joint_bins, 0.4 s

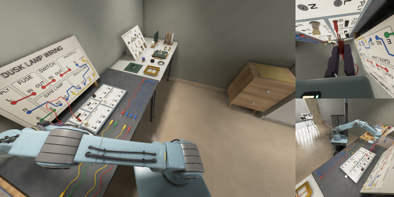R joints -76 61 -11 56 -66 88 85, 409 582 129, 68 -33 -66, 42 91 -1, 12. Torso joints 493. Base. Camera 15 166 677, 63 -17 -76, -26 -97 0

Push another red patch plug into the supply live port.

126 151 121 110 125 136 134 2 128 128 128 128
